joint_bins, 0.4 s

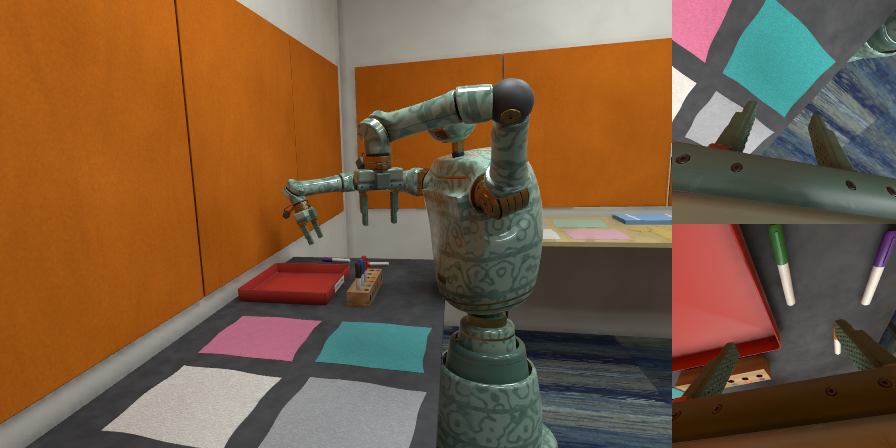R joints 103 55 -96 67 153 -131 85, 509 -422 143, -35 15 -93, -42 -91 1, 110. L joints -9 138 32 112 161 -92 -23, 432 275 319, -1 -2 -100, -100 0 1, 60. Torso joints 254. Base. Camera 707 1295 493, -16 -97 -17, -98 17 -5

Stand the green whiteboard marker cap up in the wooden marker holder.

126 127 129 125 126 129 125 183 128 128 128 128 128 128 128 138 128 128 128 128
